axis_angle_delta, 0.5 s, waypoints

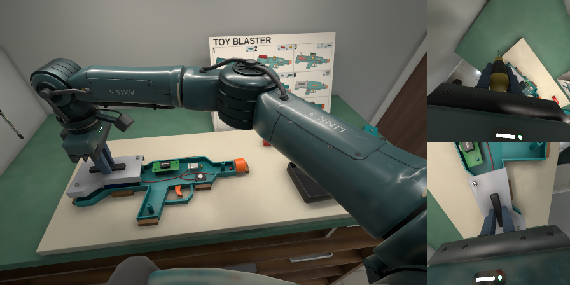R 485 107 96, 0 0 -100, -98 21 0, 15. L 586 277 300, 0 0 -100, 35 -94 0, 29. Base. Head -19 43. Camera 108 -27 462, 69 -24 -68, -33 -95 0

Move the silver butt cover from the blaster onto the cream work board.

right position: 0.7 -1.0 1.9; rotation: 0.18 0.39 -0.90 0.5; gripper: 0.0
left position: 0.0 0.0 0.0; gripper: 0.0
base: 0.0 0.0 0.0
